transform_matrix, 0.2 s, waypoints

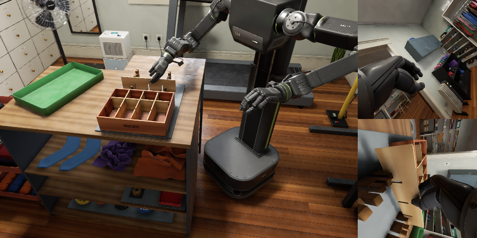R 560 -176 665, 55 -38 -74, 63 77 8, 0, tips 13 34 104, 20 45 105, 6 45 105, -8 33 51, -18 33 46. L 519 383 814, 75 -11 -65, -64 10 -76, 13, tips 13 -26 104, 20 -52 105, 5 -52 105, -9 -34 55, -18 -33 50. Base. Camera 1047 800 1320, -42 -64 -64, -83 56 -2
right matrix: -0.540 0.633 0.554 0.560 0.510 0.770 -0.383 -0.176 -0.669 0.076 -0.739 0.665; gripper: 0.000; thumb: 0.013 0.034 0.104; index: 0.020 0.045 0.105; middle: 0.006 0.045 0.105; ring: -0.008 0.033 0.051; little: -0.018 0.033 0.046
left matrix: -0.150 -0.640 0.753 0.519 -0.989 0.098 -0.114 0.383 -0.001 -0.762 -0.648 0.814; gripper: 0.013; thumb: 0.013 -0.026 0.104; index: 0.020 -0.052 0.105; middle: 0.005 -0.052 0.105; ring: -0.009 -0.034 0.055; little: -0.018 -0.033 0.050
base: 0.000 0.000 0.000

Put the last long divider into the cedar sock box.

right matrix: -0.540 0.633 0.554 0.560 0.510 0.770 -0.383 -0.176 -0.669 0.076 -0.739 0.669; thumb: 0.014 0.050 0.097; index: 0.018 0.037 0.101; middle: 0.005 0.037 0.100; ring: -0.008 0.033 0.050; little: -0.017 0.032 0.045
left thumb: 0.012 -0.026 0.104; ring: -0.009 -0.034 0.054; little: -0.018 -0.032 0.049
